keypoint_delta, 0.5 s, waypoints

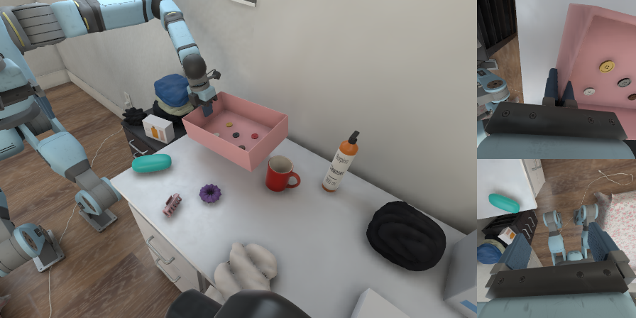R -411 307 386, 0 100 0, -65 0 -76, 94. L -88 526 768, 20 98 2, 74 -14 -66, 3. Camera 644, 4 71 71, 100 -6 0

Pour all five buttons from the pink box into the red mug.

R500500500 L547458458588454511599463505
